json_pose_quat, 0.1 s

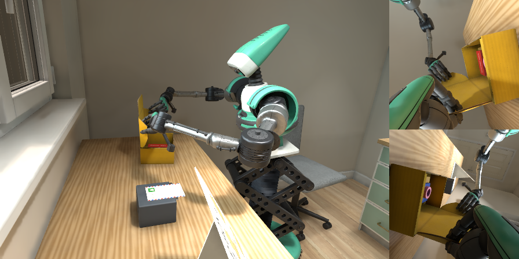R 580 -130 165, 75 50 -44, -52 85 7, 0, tips 15 34 123, 21 45 124, 5 49 124, -12 52 120, -28 48 109. L 588 113 165, 74 -51 -45, 53 84 -8, 0, tips 15 -34 123, 21 -46 124, 4 -51 122, -12 -57 121, -27 -53 109. Base. Camera 467 1101 495, -9 -95 -31, -100 8 5
{"right": {"position": [0.580, -0.130, 0.165], "rotation": [0.498, -0.213, 0.823, 0.172], "gripper": 0.000, "thumb": [0.015, 0.034, 0.123], "index": [0.021, 0.045, 0.124], "middle": [0.005, 0.049, 0.124], "ring": [-0.012, 0.052, 0.120], "little": [-0.028, 0.048, 0.109]}, "left": {"position": [0.588, 0.113, 0.165], "rotation": [0.493, 0.217, 0.823, -0.178], "gripper": 0.000, "thumb": [0.015, -0.034, 0.123], "index": [0.021, -0.046, 0.124], "middle": [0.004, -0.051, 0.122], "ring": [-0.012, -0.057, 0.121], "little": [-0.027, -0.053, 0.109]}, "base": [0.000, 0.000, 0.000]}

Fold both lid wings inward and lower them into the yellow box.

{"right": {"position": [0.580, -0.129, 0.165], "rotation": [0.498, -0.212, 0.823, 0.173], "thumb": [0.020, 0.057, 0.114], "index": [0.019, 0.029, 0.116], "middle": [0.005, 0.041, 0.120], "ring": [-0.012, 0.051, 0.120], "little": [-0.026, 0.047, 0.108]}, "left": {"rotation": [0.493, 0.217, 0.824, -0.177], "thumb": [0.018, -0.053, 0.117], "index": [0.018, -0.031, 0.117], "middle": [0.005, -0.049, 0.121], "ring": [-0.012, -0.056, 0.120], "little": [-0.027, -0.052, 0.109]}}
